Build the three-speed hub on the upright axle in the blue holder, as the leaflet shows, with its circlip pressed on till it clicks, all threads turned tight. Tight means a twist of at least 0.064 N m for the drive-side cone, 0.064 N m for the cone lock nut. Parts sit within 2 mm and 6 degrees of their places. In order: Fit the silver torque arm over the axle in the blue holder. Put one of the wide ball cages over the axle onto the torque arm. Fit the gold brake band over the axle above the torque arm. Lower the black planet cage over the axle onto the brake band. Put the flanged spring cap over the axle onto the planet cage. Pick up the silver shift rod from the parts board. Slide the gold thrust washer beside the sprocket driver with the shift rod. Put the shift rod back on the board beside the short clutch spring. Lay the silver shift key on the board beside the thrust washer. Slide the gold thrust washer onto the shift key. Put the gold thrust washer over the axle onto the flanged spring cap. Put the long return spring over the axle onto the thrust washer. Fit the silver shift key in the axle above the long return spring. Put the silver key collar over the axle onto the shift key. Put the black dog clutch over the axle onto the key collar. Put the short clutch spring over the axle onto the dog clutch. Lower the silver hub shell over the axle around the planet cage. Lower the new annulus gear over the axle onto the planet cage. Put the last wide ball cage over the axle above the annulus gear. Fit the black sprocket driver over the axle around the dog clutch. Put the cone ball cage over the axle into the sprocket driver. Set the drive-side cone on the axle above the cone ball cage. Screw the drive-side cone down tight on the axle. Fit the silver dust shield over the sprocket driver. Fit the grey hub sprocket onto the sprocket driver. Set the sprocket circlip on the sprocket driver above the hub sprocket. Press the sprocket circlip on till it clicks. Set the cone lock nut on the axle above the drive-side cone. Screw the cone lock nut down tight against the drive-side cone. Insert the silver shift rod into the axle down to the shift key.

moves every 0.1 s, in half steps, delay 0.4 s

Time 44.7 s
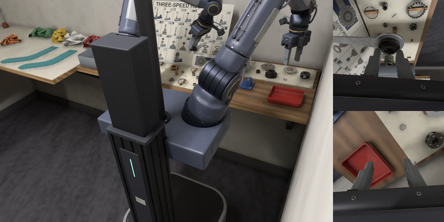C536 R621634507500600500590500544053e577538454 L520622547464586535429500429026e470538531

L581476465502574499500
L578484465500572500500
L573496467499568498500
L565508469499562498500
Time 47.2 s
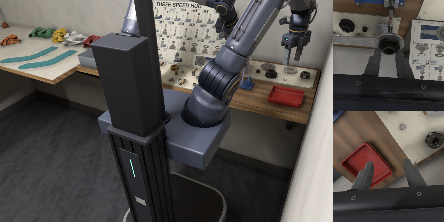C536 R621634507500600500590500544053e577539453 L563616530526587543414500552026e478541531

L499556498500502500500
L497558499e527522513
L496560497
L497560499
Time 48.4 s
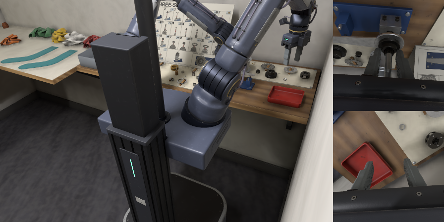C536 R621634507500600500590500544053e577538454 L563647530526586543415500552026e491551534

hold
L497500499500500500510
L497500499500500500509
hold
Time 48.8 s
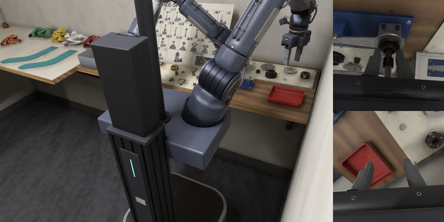C536 R621634507500600500590500544053e577538454 L563651530526586543415500552026e493553534

hold
L497492499
L497484499
L497468499
L497450499
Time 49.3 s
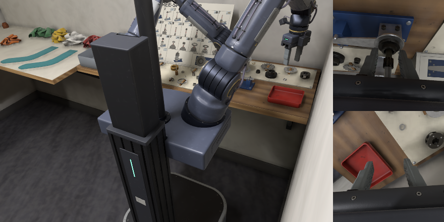C536 R621634507500600500590500544053e577538454 L563651530526586543415500552036e493553534

L498428501
L497410499e459472499
L496400500e454472499
L491400505500498500500
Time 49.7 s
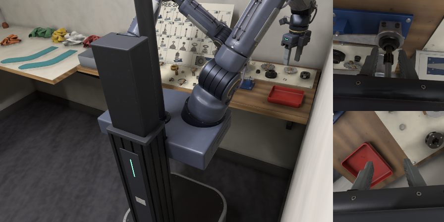C536 R621634507500600500590500544053e577538454 L563649530526586543415500552035e492551534

L481412512500496500527
L468436521500492500500
L451464532500488500500
L436490546500482500500
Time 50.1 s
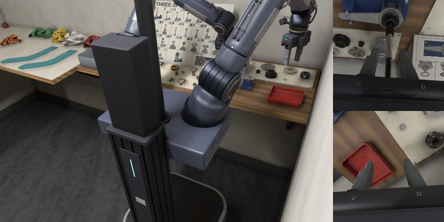C536 R621635507500600500590500544053e577539454 L562632530526586543415500552035e483545533

L423512555500480500500
L415526559500478500500
L410530562500476500500
L407532565500476500500
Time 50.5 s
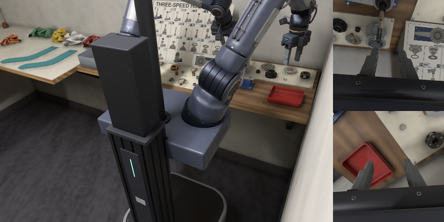C536 R621634507500600500590500544053e577539454 L555618535523586544412500547045e471539533

L409532564500476500500
L409534564500476500500
L408534562500476500500e453498508
L410532562500478500500
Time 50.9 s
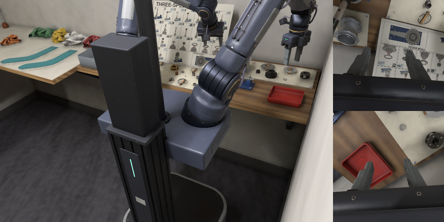C536 R621634507500600500590500544053e577539454 L541622546517586547406500534062e462537534

L408532562501478502500
L410532562501476502500
L408534562500476500500
L412532561500476500500
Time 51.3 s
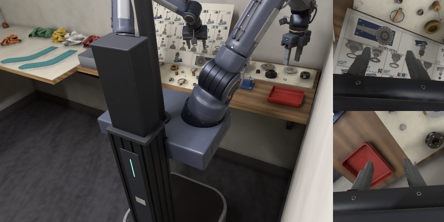C536 R621634507500600500590500544053e577539454 L522629559509586549402501518062e451536535

L410532562500478500500
L409532564500476500500
L415536559500478500500
L423540552501480502500
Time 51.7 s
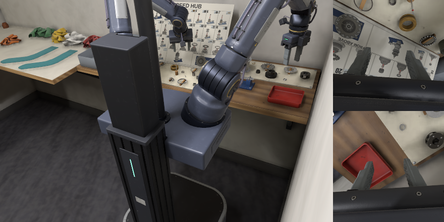C536 R621634507500600500590500544053e578538454 L504636572501587550400500501062e443536535

L436540542503484501500
L451538532502488499500
L467532519500492500500
L482526509500494500500
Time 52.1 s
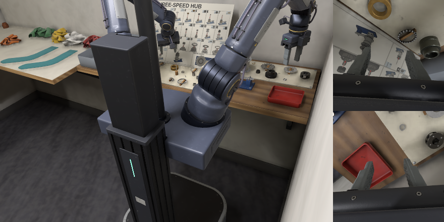C536 R621634507500600500590500544053e577538454 L486643585493587549401500485062e438537537

L493514504
L497506499
L499500498
hold
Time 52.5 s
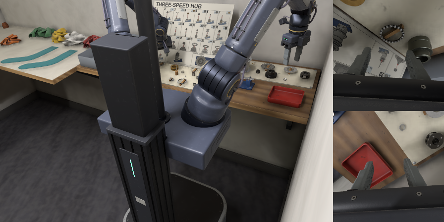C536 R621634507500600500590500544053e577538454 L476652592488587549403500476062e438540541

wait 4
L501498497
hold
hold
hold
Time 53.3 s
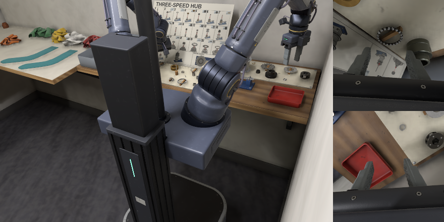C536 R621634507500600500590500544053e577538454 L475654592487586549403500475062e439541543

L497506499
L497514499
L497524499
L497528499
L497526499e505518522
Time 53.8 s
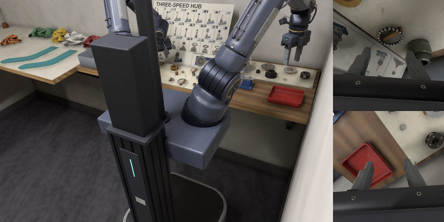C536 R621634507500600500590500544053e577538454 L475654592487586549403500475062e439541543

L499520498
L499514498
hold
L499502498
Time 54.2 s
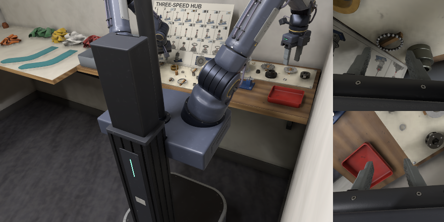C536 R621634507500600500590500544053e577538454 L475659592487586549403500475062e441544547

hold
L499500498500502500460
L499498498500502500460
L497498499500500500460
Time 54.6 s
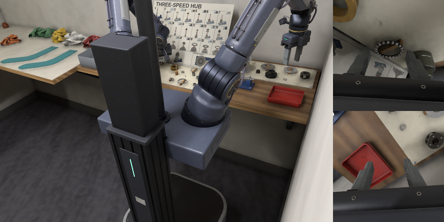C536 R621634507500600500590500544053e577538454 L475661592487586549403500475062e441546548

hold
hold
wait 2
L499500498500500500460
L499500498500500500490
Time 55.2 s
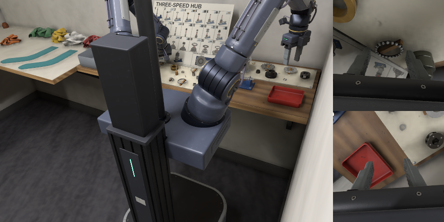C536 R621634507500600500590500544053e577538454 L475661592488586549403500475062e441546548

L499500498500500500490
L499496498500500500490
L499492498
L503482496
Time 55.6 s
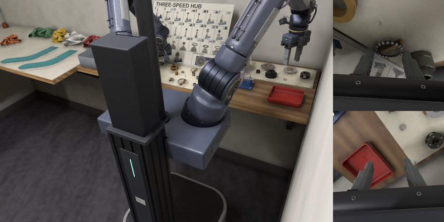C536 R621634507500600500590500544053e577538454 L475661592487586549403500475049e441546548

L509470491500502500500
L520458483500506500500
L534450474500510500500
L549448464500514500500
L566452453500518500500
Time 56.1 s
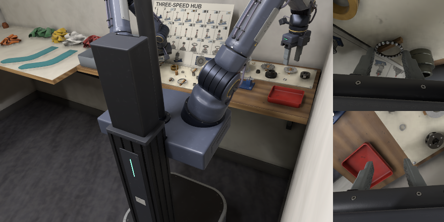C536 R621634507500600500590500544053e577538454 L475659592487586549403500475049e441545547

L576456443500520500500
L582460440500520500500
L584460437499522498500
L583462438499522498500
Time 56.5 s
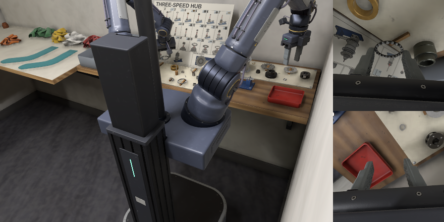C536 R621634507500600500590500544053e577538454 L484649586491586549401500483049e440540541

L583462438500522500500
L584462437500522500500
L585462439500522500500
L583462438500522500500e535504502
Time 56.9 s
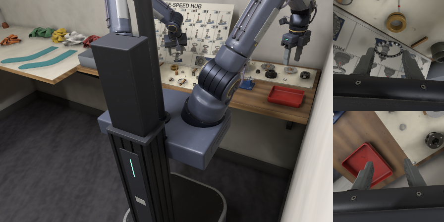C536 R621634507500600500590500544053e577538454 L501641574499587550400500498049e444537537

L583462438500522500500
L583460438499522498500
L584462439499522498500
L583462438500522500500
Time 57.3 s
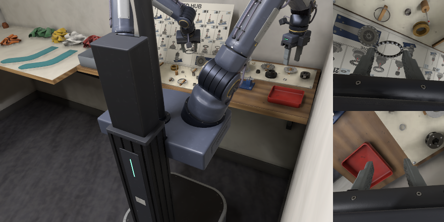C536 R621634507500600500590500544053e577538454 L518634562506586550401500514049e450536536

L584462437500522500500
L584460437500522500500
L577466440499522498500
L573474445501520497500
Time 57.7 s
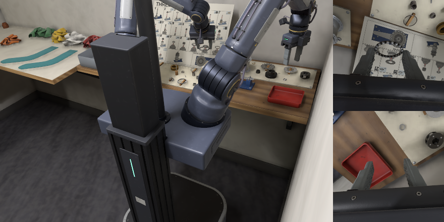C536 R621634507500600500590500544053e577538454 L538625547515587548405500531049e461537535

L560486454501516497500
L548494462500514500500
L530502476500510500500
L515506486
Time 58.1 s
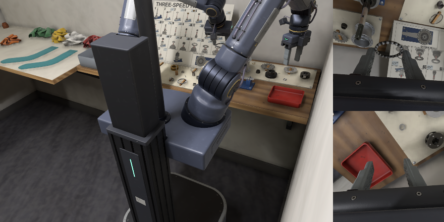C536 R621634507500600500590500544053e577538454 L553619537521587545410500543049e470539533

L504506495
L499504498
hold
hold
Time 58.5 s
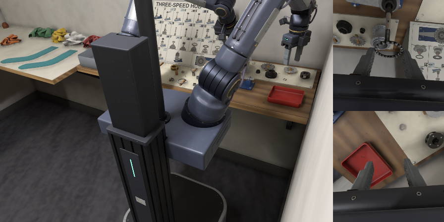C536 R621634507500600500590500544053e577538454 L562618530525587543414499551049e478541531

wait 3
L496498500
hold
L496498500
hold
hold
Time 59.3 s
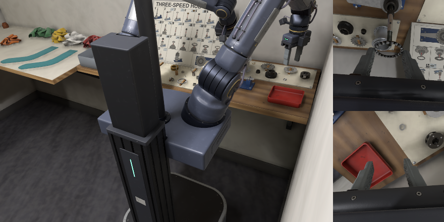C536 R621634507500600500590500544053e577538454 L563619530525587543414500551049e479542531

L497506499
L498514501
L498530501
L498544501e517516511
L497558499e522522513
L497564499
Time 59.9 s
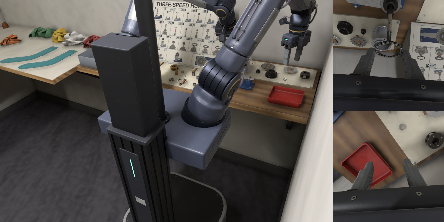C536 R621634507500600500590500544053e577538454 L562620530525587543414500551049e479542531

L497568499
L497566499
L497562499
L497560499
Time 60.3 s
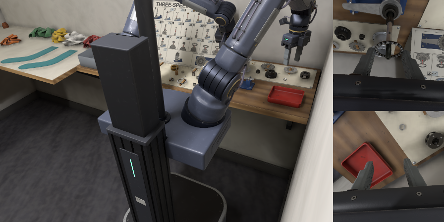C536 R621635507500600500590500544053e577539454 L563628530525587543414500551049e482544533

L497550499
L497542499
L497532499
L497524499
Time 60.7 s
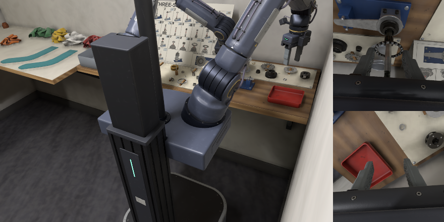C536 R621634507500600500590500544053e577539453 L562642530525587543414500551049e488549534

L497516499
L497508499
hold
L497500499
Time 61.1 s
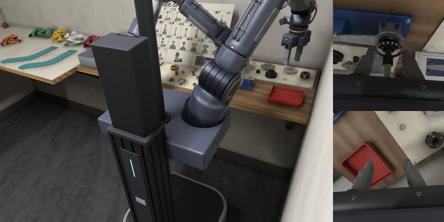C536 R621634507500600500590500544053e577539453 L563652530525587543414500551049e493553534

hold
hold
L497500499500502500510
hold
L497500499500500500500
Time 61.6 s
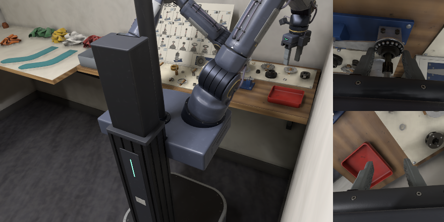C536 R621634507500600500590500544053e577539453 L562654530525586543414500551049e494554534

hold
hold
hold
L497492499
L497482499
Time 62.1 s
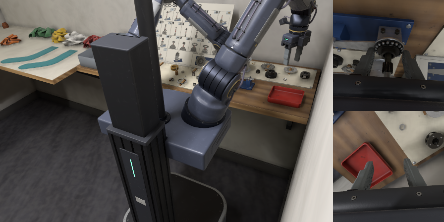C536 R621634507500600500590500544053e577539453 L562654530526586543414500551049e494554534

L497466499
L498448501
L498426501e466474504
L497406499
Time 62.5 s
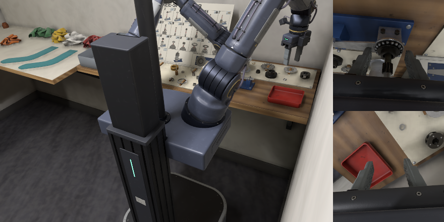C536 R621634507500600500590500544053e577539453 L562654530525587543414500551059e494554534

L496396500
L492396502
L485400510500502500497
L470418520500504500500
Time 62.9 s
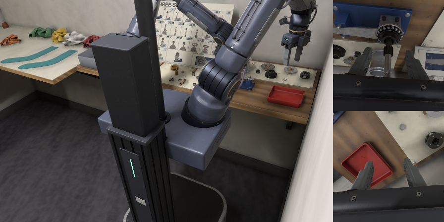C536 R621634507500600500590500544053e577538454 L563641530526586543414500551059e487548534

L452442533500504500500
L435464544500506500500
L425488552500508500500
L416508556500510500500
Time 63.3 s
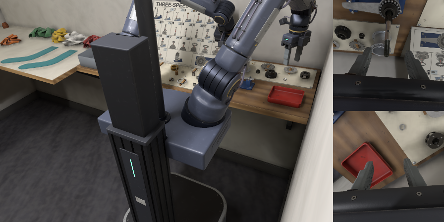C536 R621634507500600500590500544053e577538454 L561621531526587543415500552059e475541533

L414528560500510500500e413494510
L415542559500508500500
L419554557500508500500
L422560553500508500500
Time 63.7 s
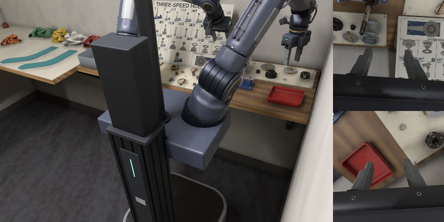C536 R621634507500600500590500544053e578538454 L550614539528586542417500556056e462537534

L422564553500510500500
L423564552500508500500
L422566553501508502500
L423566551501508502500
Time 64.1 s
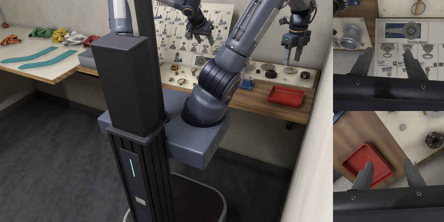C536 R621634507500600500590500544053e577539454 L533622551531586540421500561056e446536535

L424566550500508500500
L424564550500508500500
L431556546500508500500
L443546538500506500500
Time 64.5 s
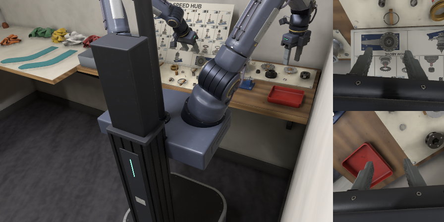C536 R621634507500600500590500544053e577538454 L518636562533586538425500566056e437536535

L456536529500504500500
L472524519
L485512510502502499500
L493504504
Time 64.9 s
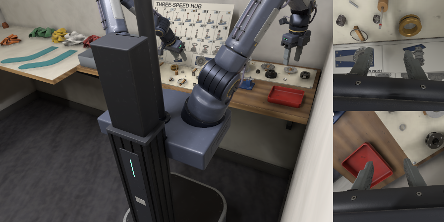C536 R621634507500600500590500544053e577538454 L503649572535587536429500570056e432539539

L497500499500500500500
hold
hold
hold
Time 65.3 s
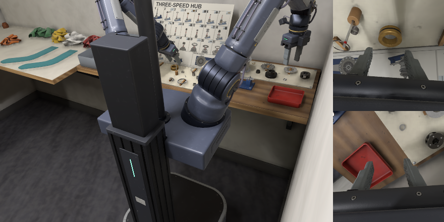C536 R621634507500600500590500544053e577538454 L497655577536586535430500572056e430542542

hold
hold
L501498497
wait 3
L499506498
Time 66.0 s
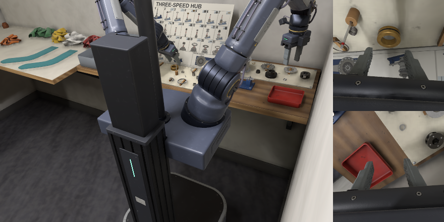C536 R621634507500600500590500544053e577538454 L496655577536587535430500572056e429542542

L499514498
L499522498
L496528497
L498526496
L498520496
